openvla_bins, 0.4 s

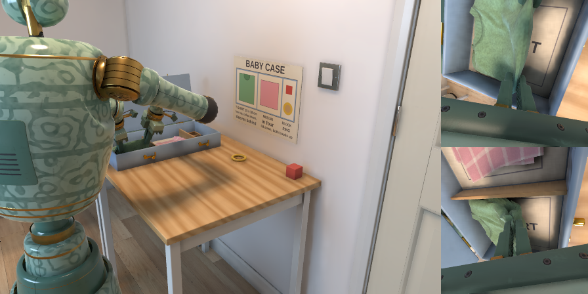R -315 -28 1510, -37 78 51, 54 63 -56, 6. L -408 1 1445, -6 70 72, 53 63 -57, 8. Base. Camera 592, 0 -93 -36

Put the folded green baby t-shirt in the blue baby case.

133 144 126 119 130 122 11 133 143 125 120 131 123 20 128 128 128
